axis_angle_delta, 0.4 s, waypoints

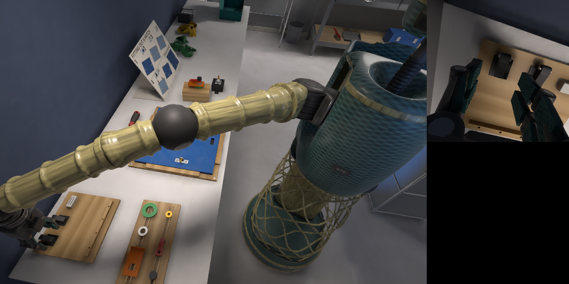R 904 -716 79, 1 0 -100, -90 -43 -1, 55. Base. Camera 824 -157 873, -55 -32 -77, -55 83 5

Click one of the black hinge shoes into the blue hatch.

position: 0.0 -0.2 -0.1; rotation: -0.06 0.63 0.78 0.6
